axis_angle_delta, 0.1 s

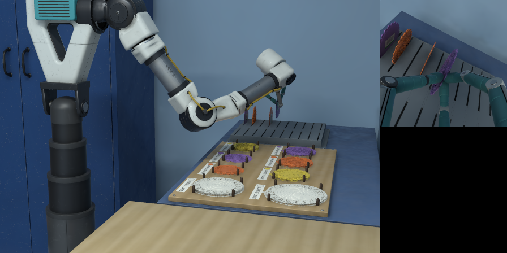R 566 -614 921, 79 -1 -61, -5 -100 -5, 0, tips 0 -7 199, 4 4 199, -4 4 199. Base. Camera -1578 -878 1300, 94 27 -22, 28 -96 0

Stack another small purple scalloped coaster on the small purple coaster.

position: -5.9 0.7 1.9; rotation: 0.77 0.03 -0.63 10.8; gripper: 1.2; thumb: 0.0 1.5 -0.6; index: -1.5 -1.2 -0.7; middle: 1.5 -1.2 -0.7
base: 0.0 0.0 0.0
